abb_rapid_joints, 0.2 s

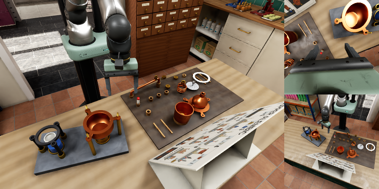R joints -11 36 -14 90 6 45 17, 640 -4 181, 16 -6 -98, -36 -93 0, 88. Torso joints 583. Base. Camera 1053 -181 588, -61 39 -69, 51 86 4
MoveAbsJ [-10.6,36.1,-13.7,90.5,6.1,45.1,17.3], vmax, fine, tool0;
g_MoveTo 87.9;
Set_torso [583.1];
Set_base [0.0,0.0,0.0];

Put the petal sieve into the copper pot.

MoveAbsJ [-14.7,36.7,-12.3,90.7,5.0,44.1,18.2], vmax, fine, tool0;
